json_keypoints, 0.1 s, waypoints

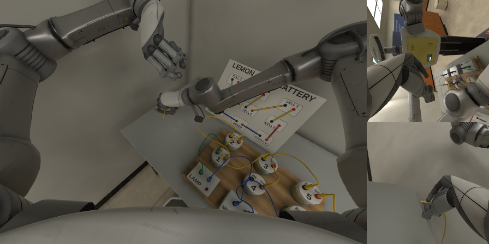R 509 101 163, 27 29 -92, -1 95 30, 0, tips 18 41 122, 19 62 123, 7 49 68, -11 47 61. L 431 17 421, -15 -73 -67, 98 -19 0, 13, tips 16 -30 122, 18 -71 124, 7 -47 80, -11 -43 71. Base. Camera 130 3 617, 59 2 -81, 4 -100 0
{"right": {"points": [477.2, 65.9, 273.2, 509.3, 91.5, 160.0, 509.1, 110.5, 166.0], "thumb": [18.1, 40.8, 122.1], "index": [19.2, 61.6, 123.0], "middle": [6.6, 48.7, 68.2], "ring": [-11.0, 46.7, 60.7]}, "left": {"points": [448.8, 104.9, 501.3, 447.3, 14.0, 421.3, 415.3, 20.3, 421.3], "thumb": [16.3, -30.2, 122.0], "index": [18.2, -70.8, 123.6], "middle": [7.1, -47.2, 80.2], "ring": [-10.6, -43.3, 71.4]}, "base": [0.0, 0.0, 0.000]}

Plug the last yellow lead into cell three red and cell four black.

{"right": {"points": [457.2, -4.3, 309.4, 506.1, 31.4, 205.2, 500.4, 50.6, 211.3], "thumb": [18.1, 47.7, 118.8], "index": [20.3, 55.0, 120.0], "ring": [-10.9, 46.5, 61.6]}, "left": {"points": [454.2, 103.4, 490.6, 452.9, 12.6, 410.5, 420.7, 19.0, 410.5], "thumb": [16.6, -29.9, 122.1], "index": [18.1, -70.8, 123.5], "middle": [7.1, -47.2, 80.3], "ring": [-10.6, -43.3, 71.5]}, "base": [0.3, 0.1, 0.001]}
